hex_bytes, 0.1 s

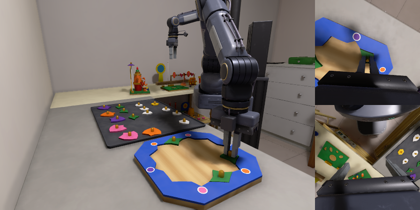R 108 23 1301, 0 100 0, -30 0 -95, 110. L 202 268 457, 1 100 0, 71 0 -70, 11. Base. Camera 304, -1 27 96, 100 2 0

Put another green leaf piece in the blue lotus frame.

8008008008008008000008128077FE800800800FF6800800800
